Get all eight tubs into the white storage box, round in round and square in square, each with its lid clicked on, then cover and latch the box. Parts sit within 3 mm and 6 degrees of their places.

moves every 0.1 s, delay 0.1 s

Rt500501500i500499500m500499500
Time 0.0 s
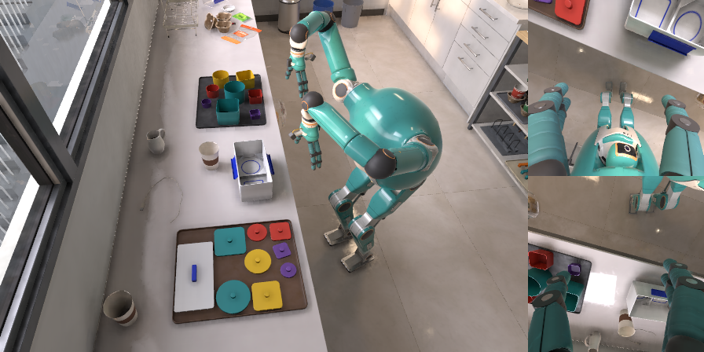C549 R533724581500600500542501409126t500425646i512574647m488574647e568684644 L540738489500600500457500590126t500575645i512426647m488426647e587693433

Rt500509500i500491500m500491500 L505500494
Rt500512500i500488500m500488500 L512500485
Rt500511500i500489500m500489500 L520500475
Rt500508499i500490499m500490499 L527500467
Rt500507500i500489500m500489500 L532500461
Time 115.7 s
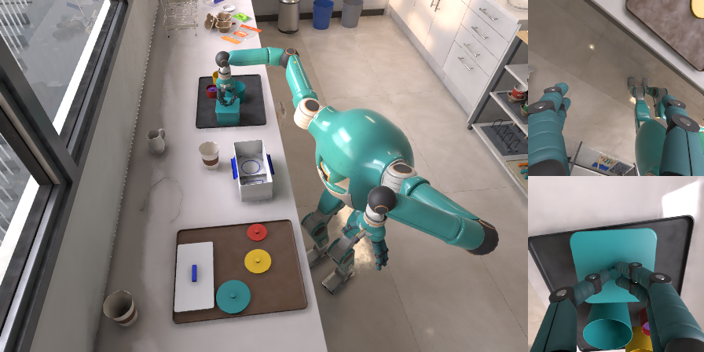C549 R453770611500600500400500500006t500483644i512507646m488506645e527714618 L575738388500600500439500579126t500575645i512426647m488426647e644705377

R500506501
R500501501
R501496501
R501496502
R500497502
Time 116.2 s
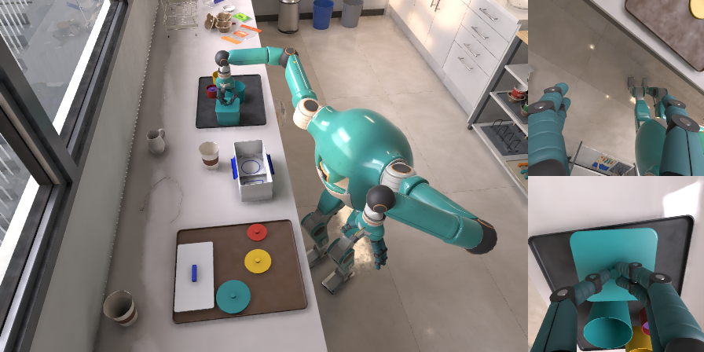C549 R454769612501600500400501500006t500484644i512507646m488506646e528714618 L575738388500600500439500579126t500575645i512426647m488426647e644705377

R500501501
R500505500
R500508500
R500509500e499504501
R500511500e500505501
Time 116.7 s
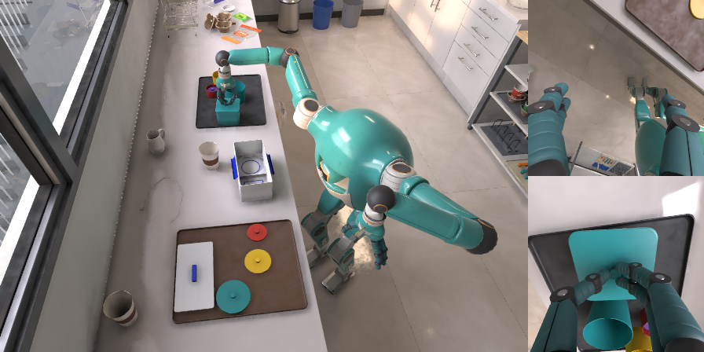C549 R454770612500600499400500500006t500483644i512507645m488506646e528714619 L575738388500600500439500579126t500575645i512426647m488426647e644705377

R500514500
R500515500
R500516501
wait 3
R500511500
R500506500
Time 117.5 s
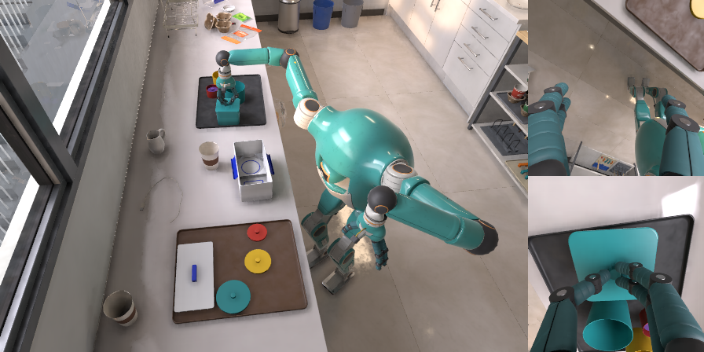C549 R454770612500600499400500500006t500483644i512507645m488506645e528715619 L575738388500600500439500579126t500575645i512426647m488426647e644705377

R500501500
R500496500
R500495499
R500497498
R500502499
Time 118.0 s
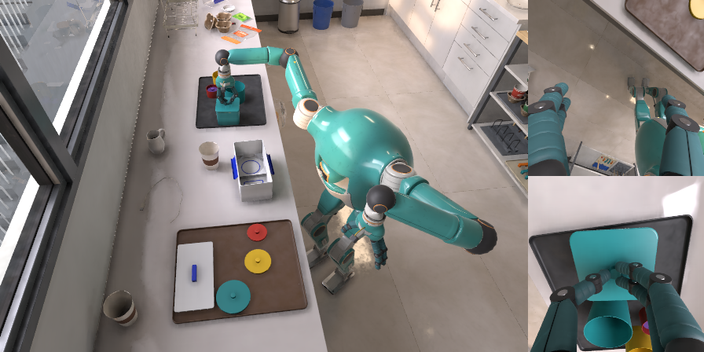C549 R454768612500600499400500500006t500484644i512507646m488506646e528714618 L575738388500600500439500579126t500575645i512426647m488426647e644705377

R500506500
R500508500
R500508500
R500510500
R500512500
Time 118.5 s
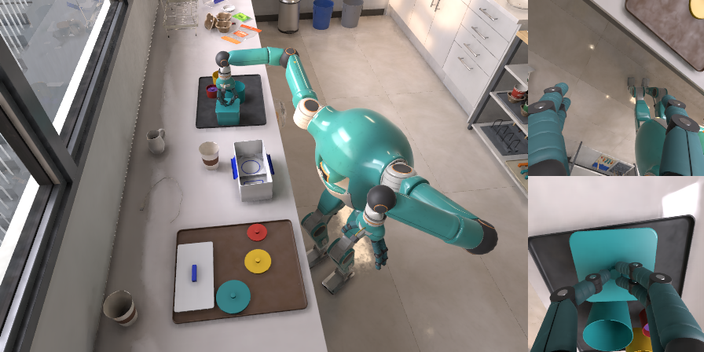C549 R454770612500600500400500500006t500484644i512507646m488506645e528714619 L575738388500600500439500579126t500575645i512426647m488426647e644705377

R500513500
hold
R500514501
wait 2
R500503500e501504501
R501492498
R501480487
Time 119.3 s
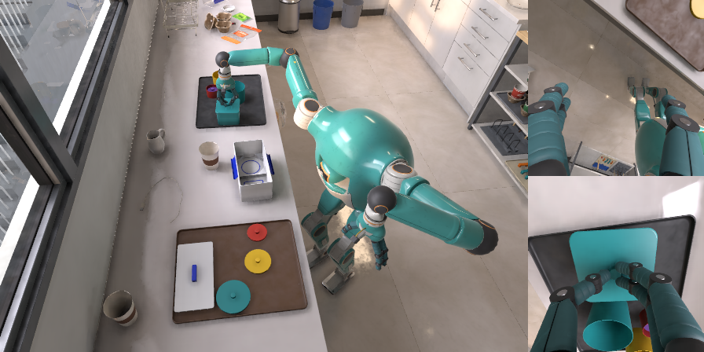C549 R454770611501600500400501500006t500484644i512507646m488506645e527715618 L575738388500600500439500579126t500575645i512426647m488426647e644706377

R503470473500499501500
R504470462500498500500
R504473456500498500500
R503475454500498500500e486498496
R505475454500498499500e482499495
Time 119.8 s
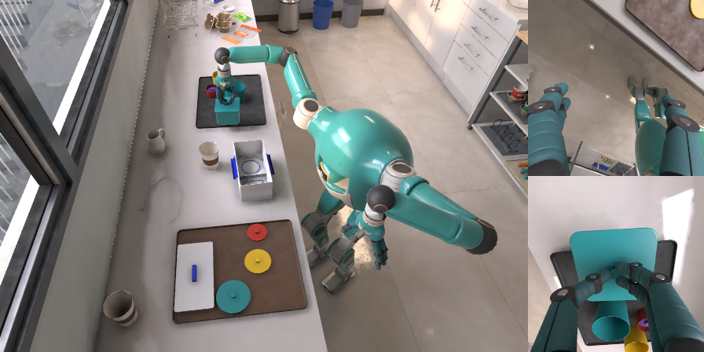C549 R455757596500600500400500498006t500484644i512507646m488506646e526712617 L575738388500600500439500579126t500575645i512426647m488426647e644705377

R506476454500498499500
R507478453500498499500
R509479453500498500500
R511480453499498500500
R513481453499498499500
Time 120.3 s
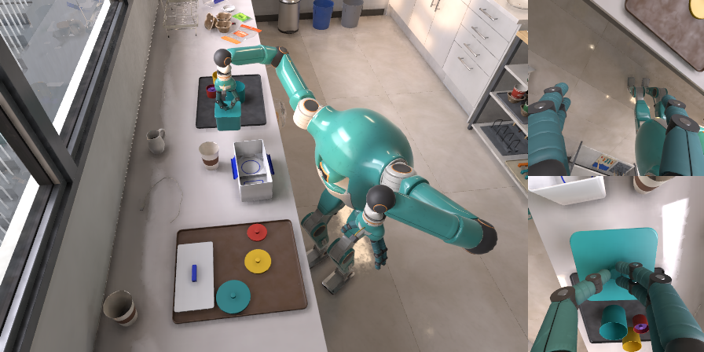C549 R458745570500600500400500494006t500484644i512507646m488506646e515709613 L575738388500600500439500579126t500575645i512426647m488426647e644705377

R514483453500498499500
R515484452500498500500
R517486453500498500500
R519487453499497499500
R521489454
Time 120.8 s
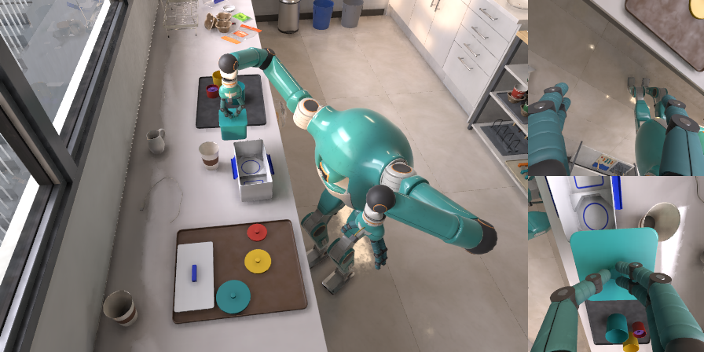C549 R467735541500600500401500490006t500484644i512507646m488506646e496707601 L575738388500600500439500579126t500575645i512426647m488426647e644705377

R522491454500498500500
R524493454500498500500
R525495455500498500500e471495462
R525497458500498500500e476493463
R521505466
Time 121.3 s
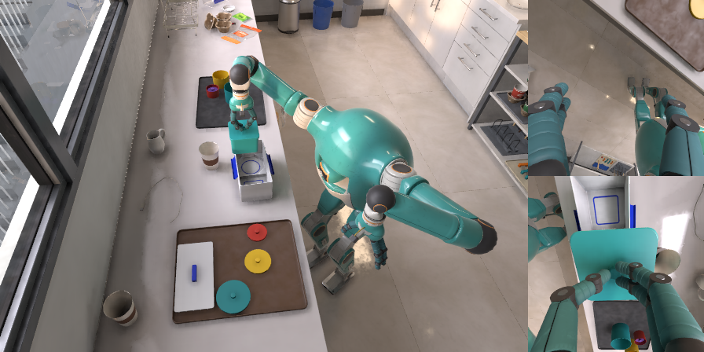C549 R479731518500600500401500486006t500484644i512507646m488506646e482705585 L575738388500600500439500579126t500575645i512426647m488426647e644705377

R515514476499499499500
R507517488499499499500
R502514496
R500509500
R500505500
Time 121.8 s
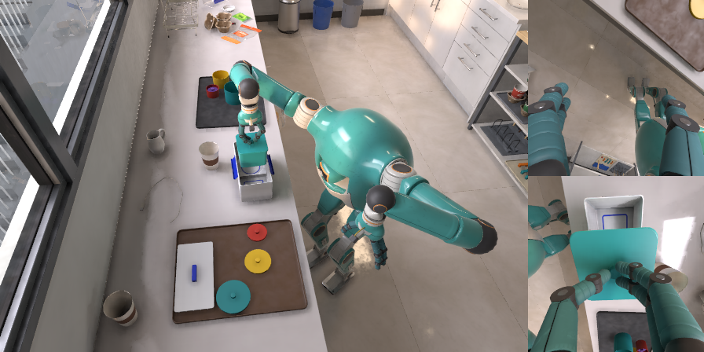C549 R486737507500600500401500484006t500484644i512507646m488506646e477705576 L575738388500600500439500579126t500575645i512426647m488426647e644705377

hold
hold
hold
hold
hold
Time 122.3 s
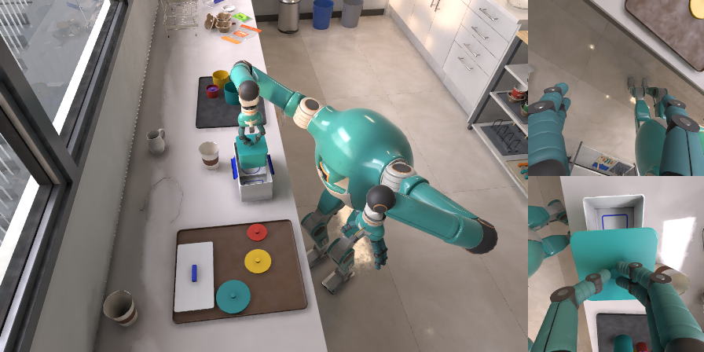C549 R486739507500600499401500484006t500484644i512507646m488506646e477706577 L575738388500600500439500579126t500575645i512426647m488426647e644705377

R501500489
R503502477500501500500
R504506468501501500500
R505510465501501500500
R504521477500501500500
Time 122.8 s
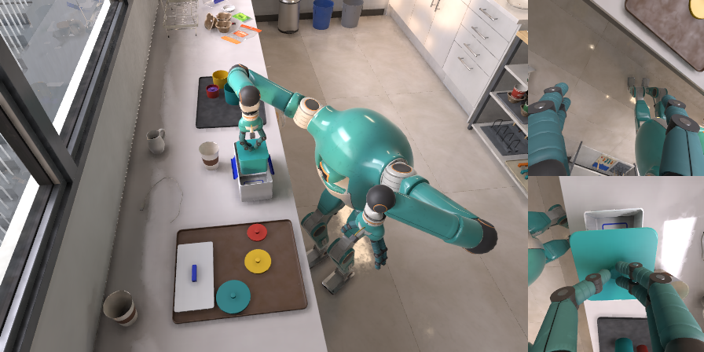C549 R487741497500600500401500485006t500484644i512507646m488506646e471706563 L575738388500600500439500579126t500575645i512426647m488426647e644705377

R501532492
R500537500
R500536501e500508506
R500532500
R500526500
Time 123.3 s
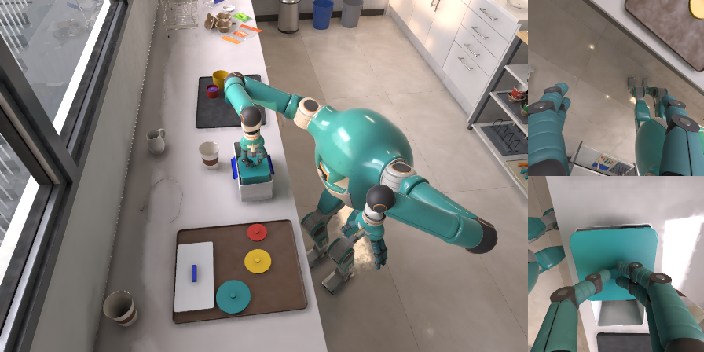C549 R488759493500600500401500486006t500484644i512507646m488506646e470712564 L575738388500600500439500579126t500575645i512426647m488426647e644705377

R500519501
R500512501
R500507500
R500504500
hold
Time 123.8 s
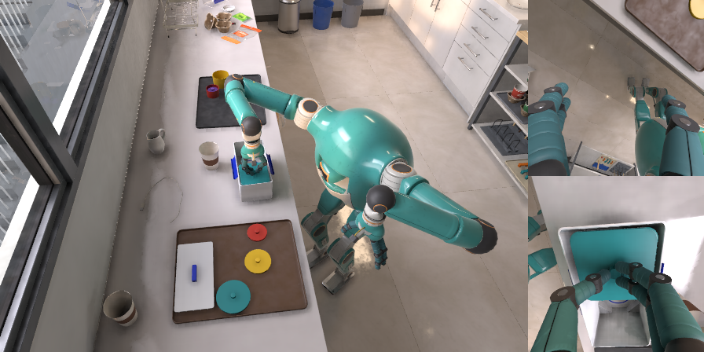C549 R488767493500600500401500486006t500484644i512507646m488506646e469714565 L575738388500600500439500579126t500575645i512426647m488426647e644705377

hold
hold
hold
R501502500
R501505500
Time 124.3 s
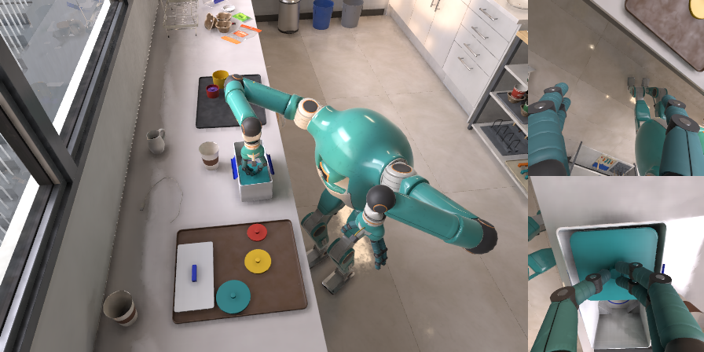C549 R488767493500600500401500486006t500484644i512507646m488506646e469714565 L575738388500600500439500579126t500575645i512426647m488426647e644705377

R501507500500499500500
R501506500
R501504500
R500503500
hold
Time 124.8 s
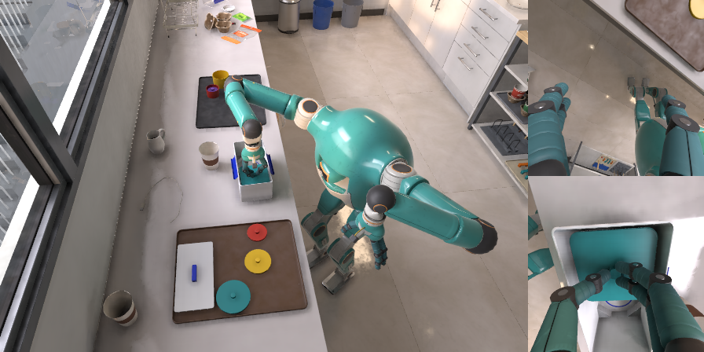C549 R489770493500600500401500485006t500484644i512507646m488506646e469715565 L575738388500600500439500579126t500575645i512426647m488426647e644705377

hold
R500502500t500508497i500493497m500494497
R500501500t500501500i500499500m500499500
R500500500t500498500i500502500m500502500
Rt500498500i500503500m500503500
R501499500t500497500i500504500m500504500
R501498500t500493500i500511500m500511500
R501495500i500513500m500514500
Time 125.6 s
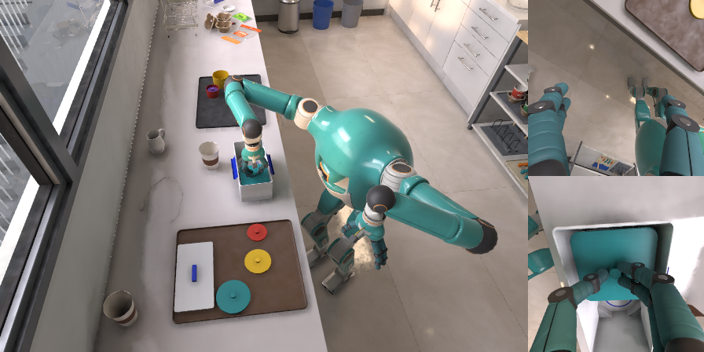C549 R489769493500600500401500485013t500480645i512511646m488510646e469715565 L575738388500600500439500579126t500575645i512426647m488426647e644705377

R501492500t500498500i500509500m500510500
R501485499t500502501m500505501
R500479496500499500500
R499480484500494500500
R497487471500489500500m500499500
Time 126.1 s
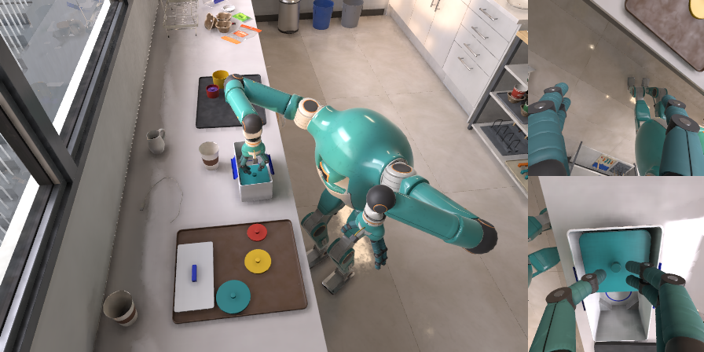C549 R489762491500600500401500483027t500478646i512521646m488522647e469713564 L575738388500600500439500579126t500575645i512426647m488426647e644705377

R496497460500485500500
R495506455500482500500
R496509452500481500500e496507452
R496509452500482500500
R495508452499482500500
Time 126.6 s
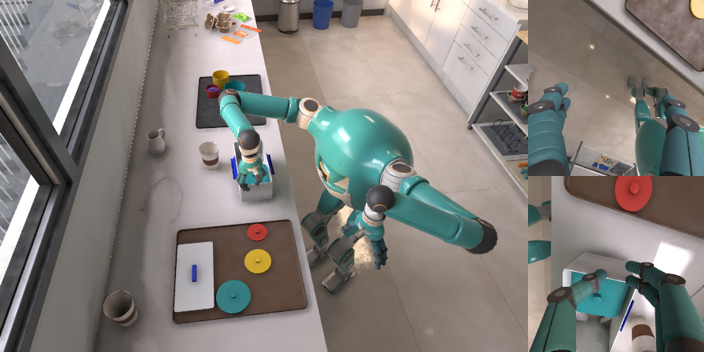C549 R487763465501600501413501451026t500478646i512521646m488521647e466716536 L575738388500600500439500579126t500575645i512426647m488426647e644705377

R495510454499482501500
R496516459499483501500
R497523466499485500500
R497530478499492500500
R499534489
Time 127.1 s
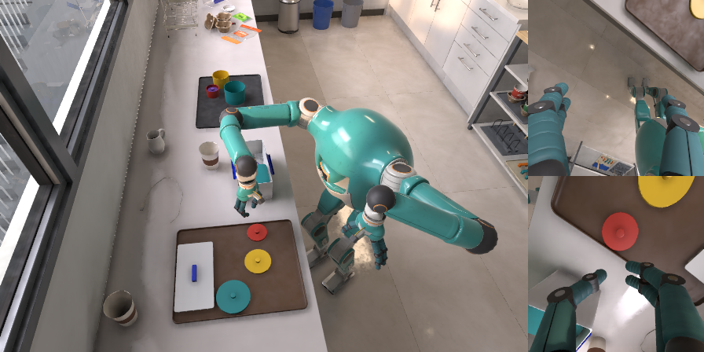C549 R485774445501600501429501429026t500478646i512521646m488521647e468724517 L575738388500600500439500579126t500575645i512426647m488426647e644705377

R500528497e499511500
R500519500
R499510500
R500506500
hold
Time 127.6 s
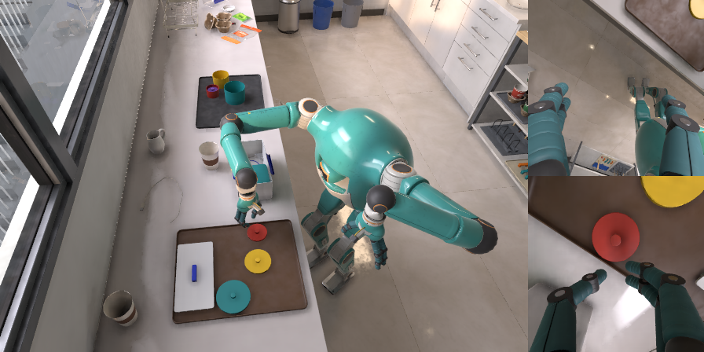C549 R485783445500600500430500429026t500478646i512521646m488521647e468728517 L575738388500600500439500579126t500575645i512426647m488426647e644705377

R500501500
hold
hold
R506501494
R513502487
R517505483
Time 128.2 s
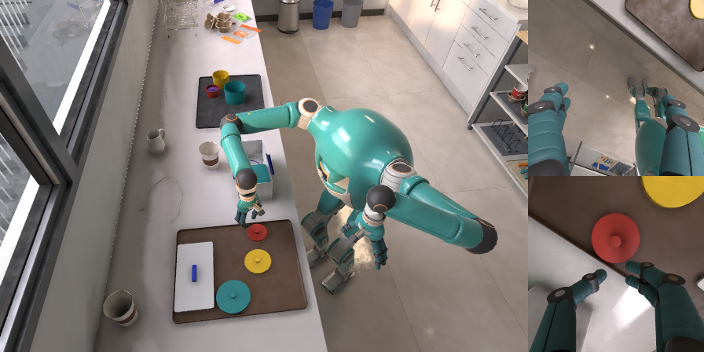C549 R486784444500600500429500429026t500478646i512521646m488521647e468728516 L575738388500600500439500579126t500575645i512426647m488426647e644705377

R517507483
R511510489
R504512496
R501511500
R500508500
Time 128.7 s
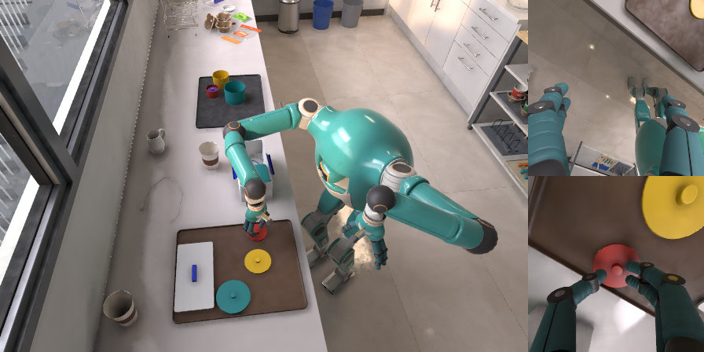C549 R492789437500600500429500429026t500478646i512521646m488521647e471731509 L575738388500600500439500579126t500575645i512426647m488426647e644705377

R500505500
R500504500
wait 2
Rt500505499i500496500m500495500
hold
Rt500505500
